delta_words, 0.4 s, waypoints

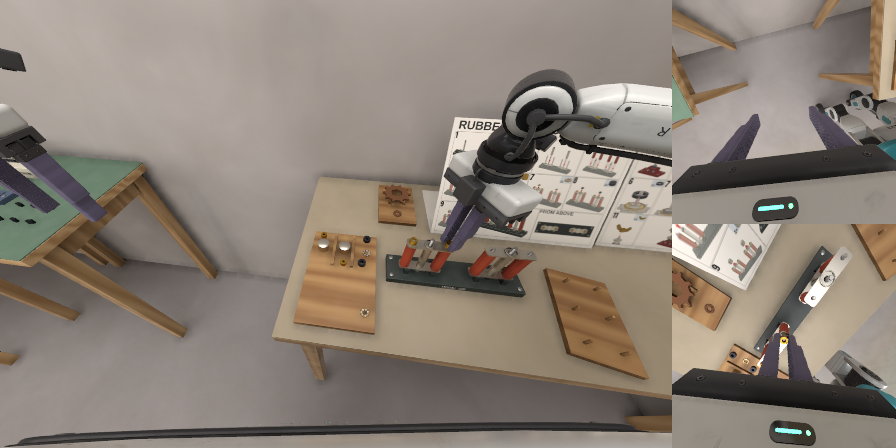R 235 361 277, 0 100 0, 32 0 -95, 14. L -459 269 278, 0 100 0, 98 0 -20, 92. Base. Head -1 48. Camera 498, 0 75 67, 100 0 0

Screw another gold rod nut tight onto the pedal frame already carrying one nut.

R down 3 tipaway 1 cw 50 close 14 L right 0
